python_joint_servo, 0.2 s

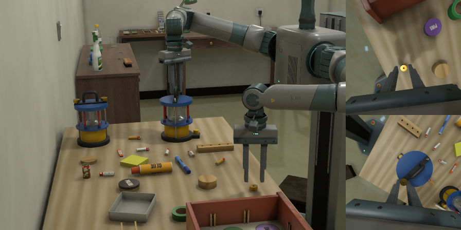R joints 109 38 -97 111 -75 89 -34, 547 -168 186, 0 0 -100, 96 28 0, 24. L joints 91 76 -95 116 88 -86 -71, 486 453 48, 0 0 -100, 93 -37 0, 36. Torso joints 617. Base. Camera 1108 1728 688, -26 -92 -30, -96 28 -3
right.servo_j([1.899, 0.667, -1.693, 1.940, -1.302, 1.556, -0.597])
right.gripper.move(0.024)
left.servo_j([1.592, 1.323, -1.662, 2.031, 1.544, -1.501, -1.236])
left.gripper.move(0.036)
torso.move(0.617)
base.move(0.000, 0.000, 0.000)

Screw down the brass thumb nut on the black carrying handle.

right.servo_j([1.949, 0.665, -1.759, 1.955, -1.276, 1.507, 0.038])
right.gripper.move(0.021)
left.servo_j([1.591, 1.323, -1.663, 2.030, 1.543, -1.500, -1.236])
